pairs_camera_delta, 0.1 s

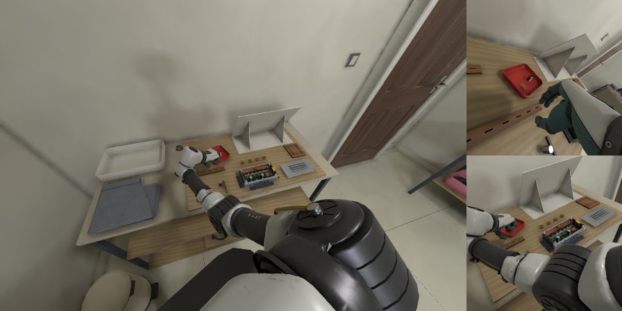R -122 43 869, 8 61 79, 56 -68 47, 26, tips 15 27 125, 23 68 126, 7 67 125, -10 40 66, -21 39 60. Base. Head -39 45. Camera 760, 0 -70 -71

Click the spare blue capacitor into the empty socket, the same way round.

position x=+23 y=+25 z=-26 rotation rx=-2.6 ry=+14.4 rz=+18.3 grip=-1 thumb thumb_x=+0 thumb_y=+0 thumb_z=+0 index index_x=+0 index_y=+0 index_z=+0 middle middle_x=+0 middle_y=+0 middle_z=+0 ring ring_x=+0 ring_y=-1 ring_z=+0 little little_x=+0 little_y=+0 little_z=+0 | base forward=+0 left=+0 turn_left=+0.0
